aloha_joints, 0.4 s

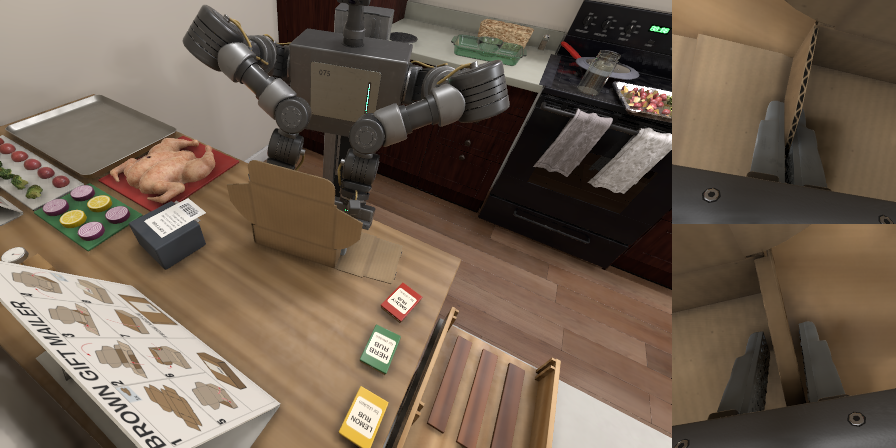R joints 118 2 -123 104 -66 -7 14, 580 -91 23, 48 -14 -86, -11 -99 10, 24. L joints 115 15 -120 107 -58 -12 -5, 596 118 19, 48 -4 -88, -9 -100 0, 2. Torso joints 607. Base. Camera 1123 196 642, -69 -13 -71, -24 97 6
[2.002, 0.263, -2.098, 1.863, -1.019, -0.209, -0.095, 0.02, 2.053, 0.030, -2.141, 1.816, -1.160, -0.131, 0.246, 0.22, 0.607, 0.000, 0.000, 0.000]

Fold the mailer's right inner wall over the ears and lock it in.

[1.993, 0.263, -2.106, 1.880, -1.014, -0.249, -0.084, 0.19, 2.055, 0.107, -2.120, 1.879, -1.100, -0.207, 0.246, 0.00, 0.606, 0.000, 0.000, 0.000]
